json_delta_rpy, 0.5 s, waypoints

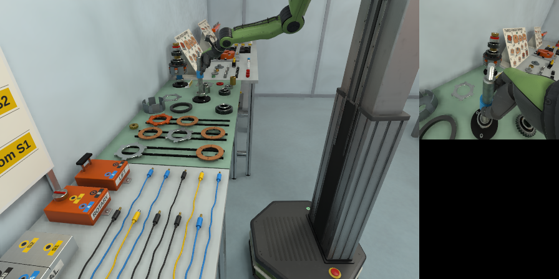R 494 -454 956, 44 16 -89, 33 -94 -1, 19, tips 15 23 124, 14 70 126, 6 45 63, -10 42 56. Base. Camera 392 818 1303, 5 -86 -51, -100 -3 -4

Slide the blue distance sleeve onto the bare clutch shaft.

{"arm": {"position": {"x": -0.7, "y": 0.1, "z": -72.6}, "rotation": {"roll": 0.1, "pitch": -0.4, "yaw": 5.2}, "grip": 0.03, "thumb": {"thumb_x": 1.8, "thumb_y": 20.6, "thumb_z": -5.2}, "index": {"index_x": 3.2, "index_y": -20.9, "index_z": -5.8}, "middle": {"middle_x": 0.0, "middle_y": 0.0, "middle_z": -0.1}, "ring": {"ring_x": 0.0, "ring_y": -0.1, "ring_z": 0.0}}, "base": {"forward": 0.0, "left": 0.0, "turn_left": -0.1}}
